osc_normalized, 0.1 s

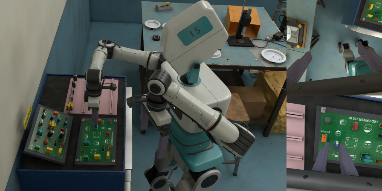R 444 -160 57, 0 0 -100, 38 92 0, 26. L 364 259 321, 0 0 -100, 0 -100 0, 128. Base. Camera 763 949 1202, -34 -68 -65, -91 40 7

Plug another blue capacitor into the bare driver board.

[-0.011, -0.124, -0.001, 0.000, 0.000, 0.000, 0.59, 0.000, 0.000, 0.000, 0.000, 0.000, 0.000, -1.00, 0.000, 0.000, 0.000]
